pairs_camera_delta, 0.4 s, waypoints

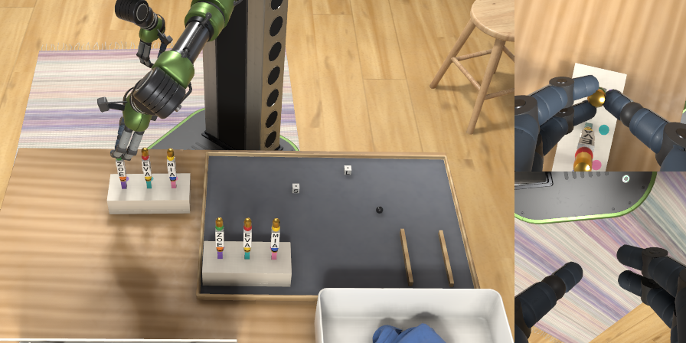R -320 -351 2322, -3 68 73, -62 56 -55, 27, tips 0 -23 145, 12 22 147, -12 22 147. L -290 -48 1569, -43 67 61, -17 -72 68, 3, tips 0 11 145, 12 -10 146, -12 -10 146. Base. Camera 2102, 2 -68 -73

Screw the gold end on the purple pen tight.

R: position x=-1 y=+0 z=+0 rotation rx=+0.1 ry=+0.1 rz=-0.1 grip=-1 thumb thumb_x=+0 thumb_y=+0 thumb_z=+0 index index_x=+0 index_y=+0 index_z=+0 middle middle_x=+0 middle_y=+0 middle_z=+0 | L: position x=-1 y=+1 z=-1 rotation rx=+0.2 ry=+10.2 rz=+10.7 grip=-3 thumb thumb_x=+0 thumb_y=-19 thumb_z=-10 index index_x=+0 index_y=+14 index_z=-7 middle middle_x=+0 middle_y=+16 middle_z=-7 | base forward=+0 left=+0 turn_left=+0.0
